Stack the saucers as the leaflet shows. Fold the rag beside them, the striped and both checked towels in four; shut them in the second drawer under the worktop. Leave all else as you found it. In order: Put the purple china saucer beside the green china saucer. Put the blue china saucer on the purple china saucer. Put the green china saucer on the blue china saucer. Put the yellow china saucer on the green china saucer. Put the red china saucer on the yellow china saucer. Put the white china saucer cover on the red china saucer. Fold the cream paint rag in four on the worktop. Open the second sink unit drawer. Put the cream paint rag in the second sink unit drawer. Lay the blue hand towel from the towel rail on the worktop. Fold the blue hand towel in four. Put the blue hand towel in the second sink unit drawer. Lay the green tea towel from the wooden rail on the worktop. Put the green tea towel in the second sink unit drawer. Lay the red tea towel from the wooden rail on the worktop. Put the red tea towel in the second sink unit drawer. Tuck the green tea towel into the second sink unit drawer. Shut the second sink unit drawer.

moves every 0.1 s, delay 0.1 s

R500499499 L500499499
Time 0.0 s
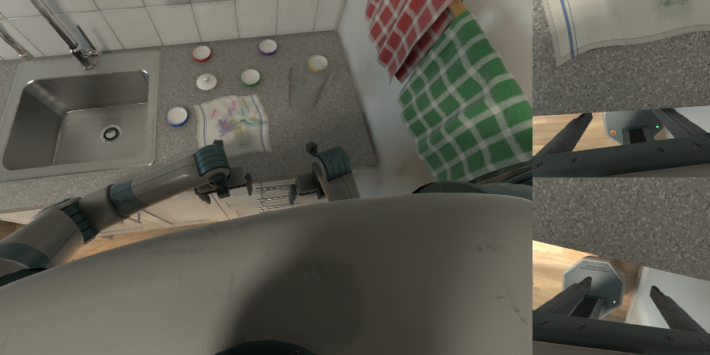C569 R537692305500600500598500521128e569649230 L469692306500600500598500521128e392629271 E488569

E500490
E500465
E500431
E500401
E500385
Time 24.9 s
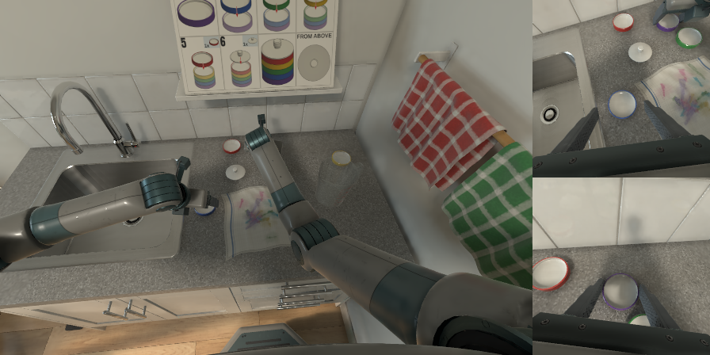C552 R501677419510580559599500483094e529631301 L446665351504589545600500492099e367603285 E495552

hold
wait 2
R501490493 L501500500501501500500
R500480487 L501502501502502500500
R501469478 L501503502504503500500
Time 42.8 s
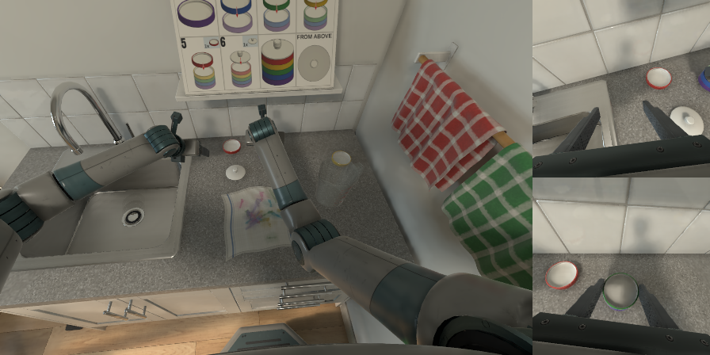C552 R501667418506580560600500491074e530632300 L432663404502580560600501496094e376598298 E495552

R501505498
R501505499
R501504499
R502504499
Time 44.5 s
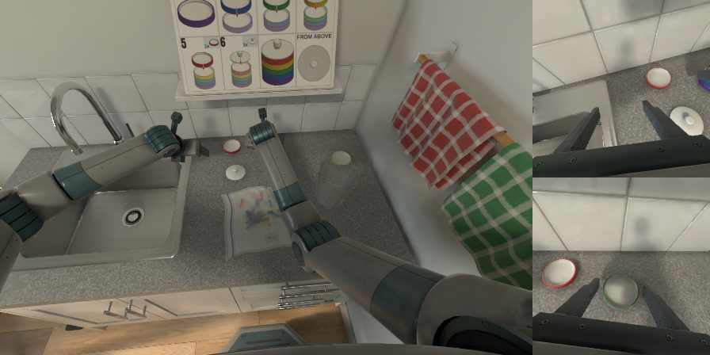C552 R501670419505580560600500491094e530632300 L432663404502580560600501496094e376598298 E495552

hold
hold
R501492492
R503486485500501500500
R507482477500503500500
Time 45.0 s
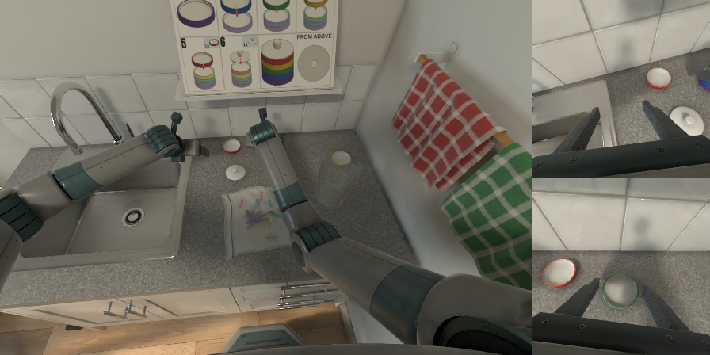C552 R501668417505580560600500491094e530633299 L432663403502580560600501496094e376598298 E495552

R512482473501507500500e504510488
R518486473501512500500e508510490
R524491475501516499500e507508491
R528495478501519499500e503507491
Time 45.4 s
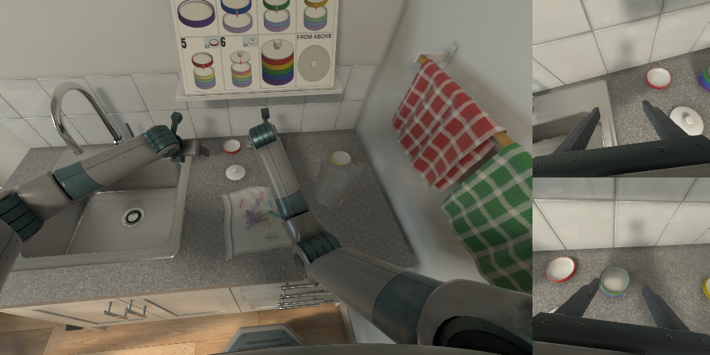C552 R506663409512579560598500480094e532637294 L432663404502580560600501496094e376598298 E495552

R530497479502520499500e504505493
R531500483502521499500e508504498
R532501487502521499500e507501502
R532504493501521499500
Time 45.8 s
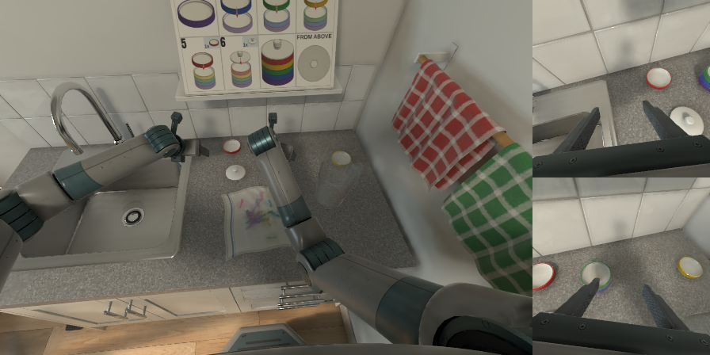C552 R516663403527578557591500458094e534639292 L432663404502580560600501496094e376598298 E495552

R532506498501520499500
R532507502501520499500
R532507503501520499500
R533507503501520499500
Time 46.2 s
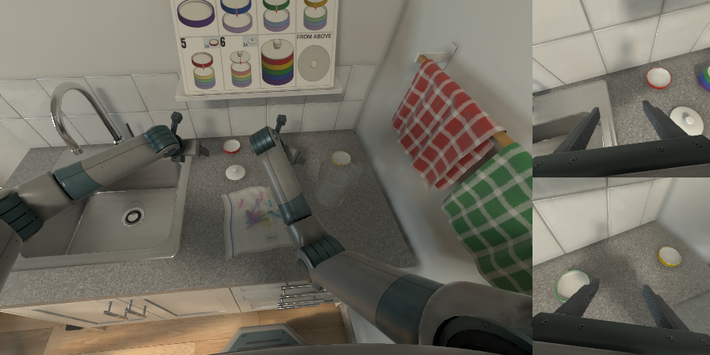C552 R526666403540577550578500438094e533637294 L432663404502580560600501496094e376598298 E495552

R532507502501520499500
R532507503501521499500
R532507503501520499500
R534508504501520499500
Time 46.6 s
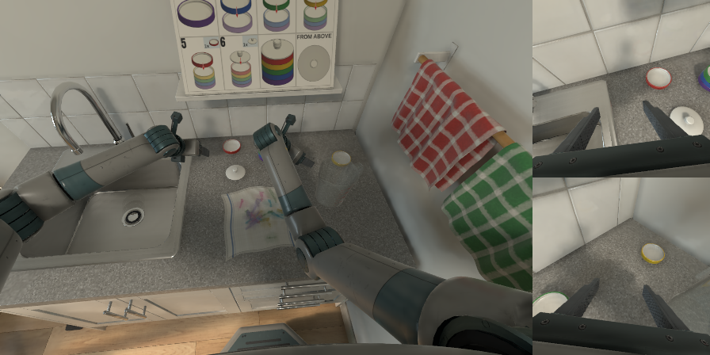C552 R536669404552576540562499421094e532634299 L432663404502580560600501496094e376598298 E495552

R537508504501520500500
R541508506500520500500
R544508507500520500497
R543508508500518500497
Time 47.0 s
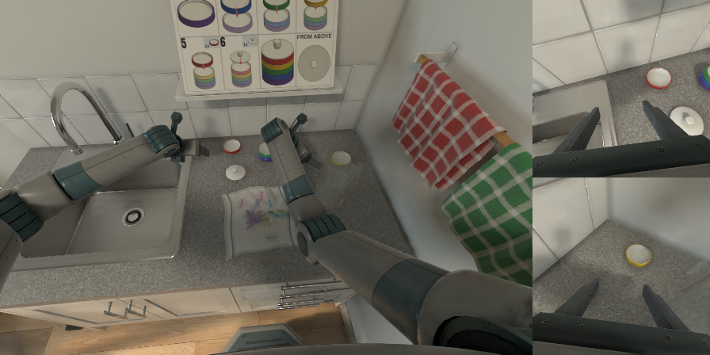C552 R549672407560575527542500409091e534628306 L432663404502580560600501496094e376598298 E495552

R541507507500516500500
R534506505500513500500
R526504504500510500500
R516502502
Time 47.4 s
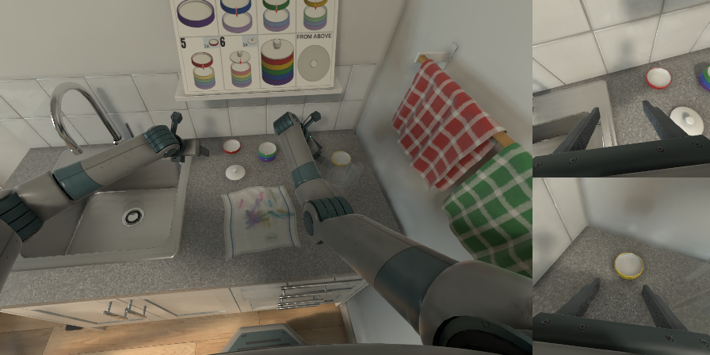C552 R561674409564575517526499404091e537622314 L432663403502580560600501496094e376598298 E495552

hold
R503499499501501501500
hold
hold
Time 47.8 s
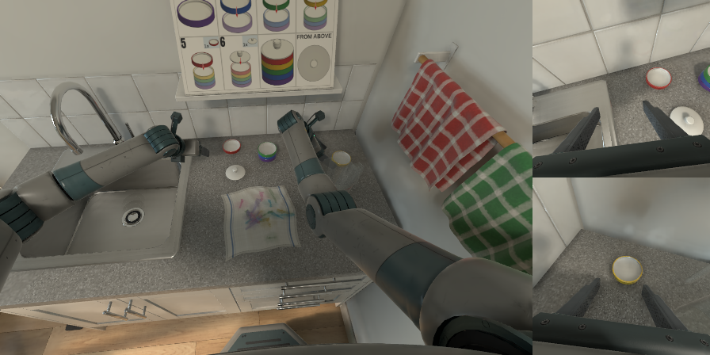C552 R563675409564575515524500403091e538621315 L432663403502580560600501496094e376598298 E495552

R501499498500500500500
R506500498
R515500498
R524501498
R529502498
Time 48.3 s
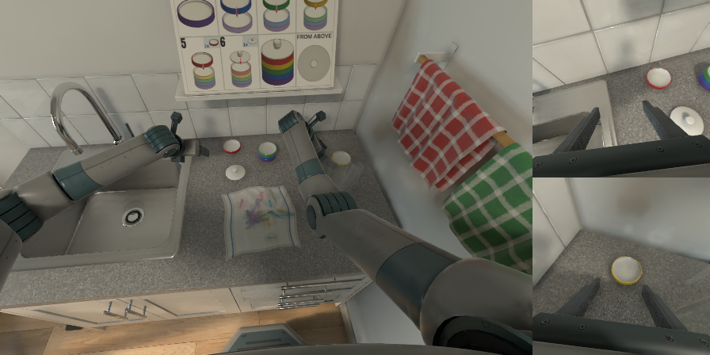C552 R565675409564575515524500403091e540622315 L432663403502580560600501496094e376598298 E495552

R531503499
R531503501
R525503502
R517502501
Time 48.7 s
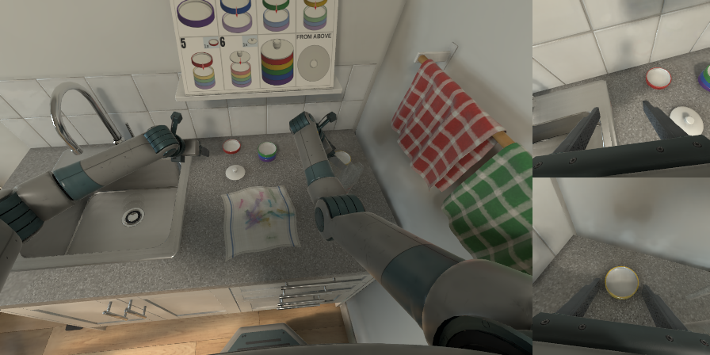C552 R574676410564575515524500403091e545623315 L432662403502580560600501496094e375598298 E495552

hold
hold
hold
hold
hold
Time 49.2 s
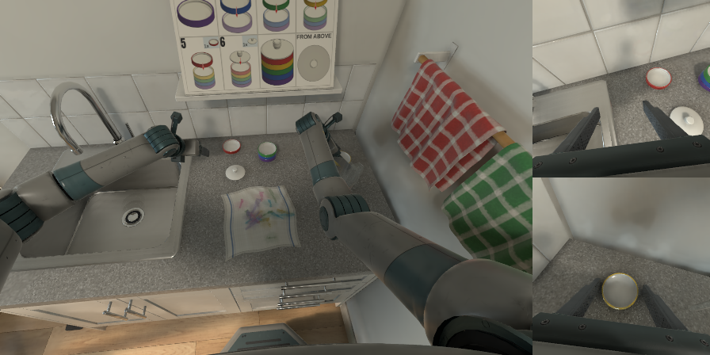C552 R577677410564575515524500403091e546624315 L432663403502580560600501496094e376598298 E495552

R501499499500500500495
hold
R500498499500500500495
hold
R500499498500500500495
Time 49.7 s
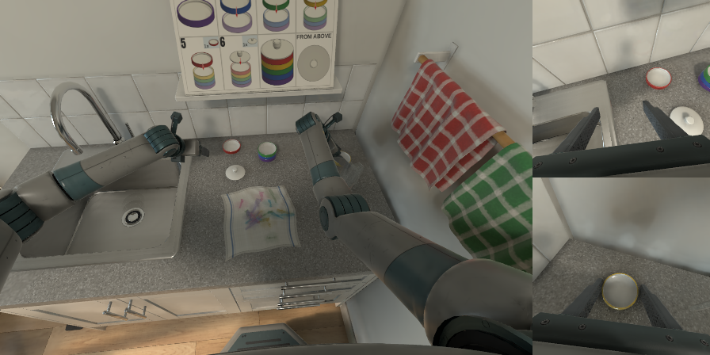C552 R577677410564575515524499403081e546623315 L432663403502580560600501496094e376598298 E495552

R501499498
R501499498500500500495
hold
R501499499500500500495
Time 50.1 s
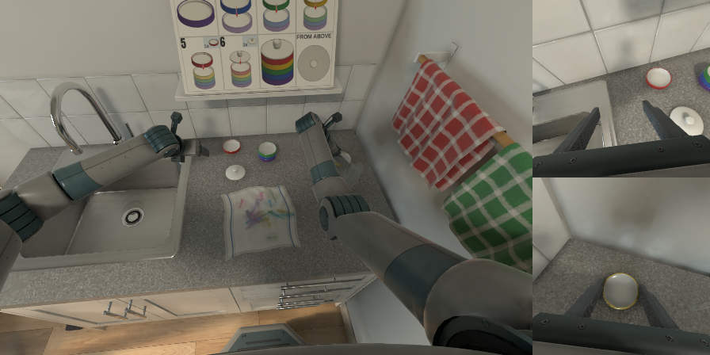C552 R577677410564575515524499403075e546623315 L432663403502580560600501496094e376598298 E495552

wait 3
R492496498
R482493498
R468491497
R458491495500499500500
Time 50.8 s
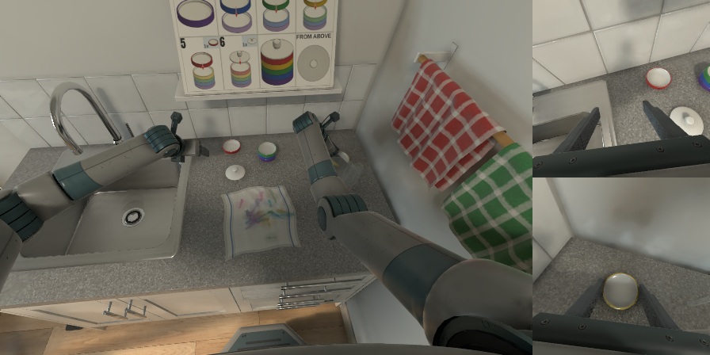C552 R572675410564575515524499403075e543623315 L432663403502580560600501496094e375598298 E495552

R453492493500495500500
R450491491501491500500e480507488
R451490490501485500500e483515479
R451489489501481500500e486519475
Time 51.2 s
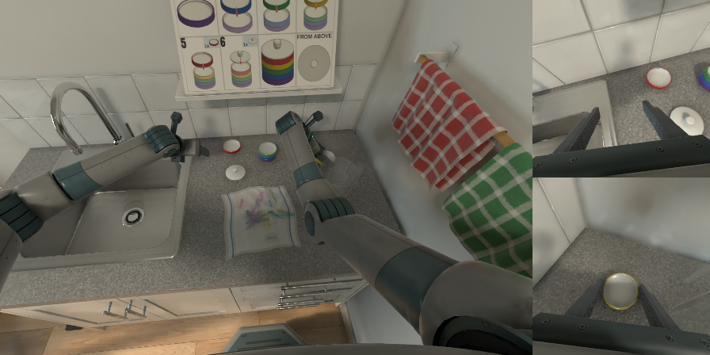C552 R556673408562575521532500405075e536625310 L432663403502580560600501496094e376598298 E495552

R454488489500479500500
R456488490500478500500
R460488493500478500500
R463488496500477500500
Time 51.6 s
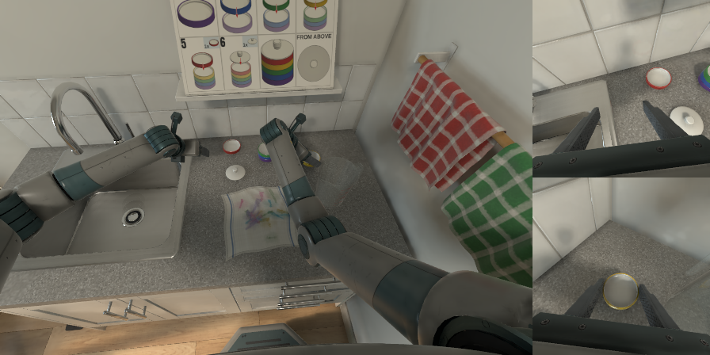C552 R541669405555575536555500416075e533632301 L432663404502580560600501496094e376598298 E495552

R465488497500476500500
R466487498500476501500
R466487498500476500500
R466487499500476500500
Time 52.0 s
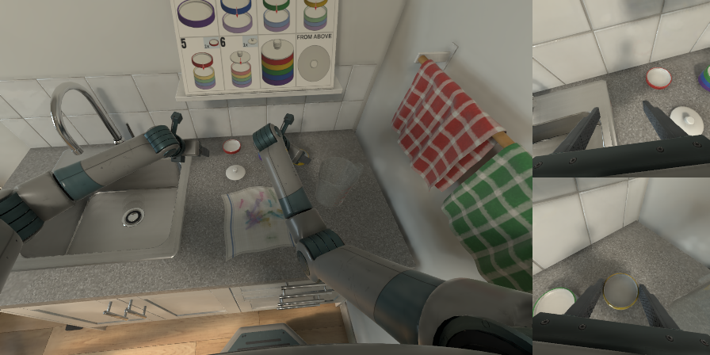C552 R529665404543576549575500434075e533637295 L432663404502580560600501496094e376598298 E495552

R464489504500476500500
R463491509500476500500
R462495517500476501500
R461497523500477501500
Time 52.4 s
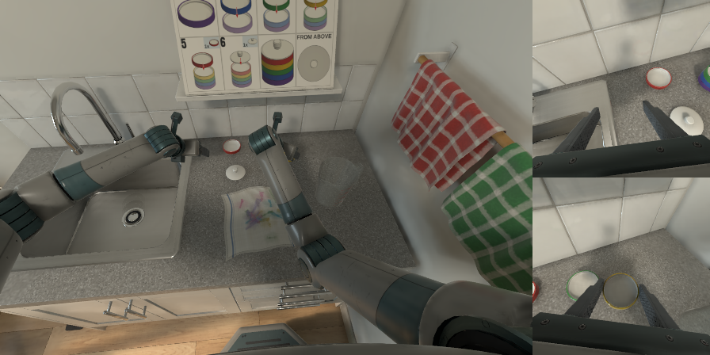C552 R517663407528575559590500457075e534637294 L432663404502580560600501496094e376598298 E495552

R462498526500478501500
R465499526500480501500
R472499522500483501500e504488519
R479499516501487501500e504490516
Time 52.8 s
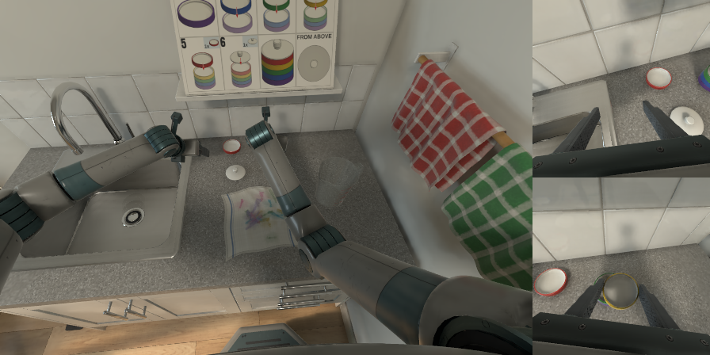C552 R505663416514576564598500479075e534634300 L432663404502580560600501496094e376598298 E495552

R487498509
R494498504
R499498501500499500500
hold
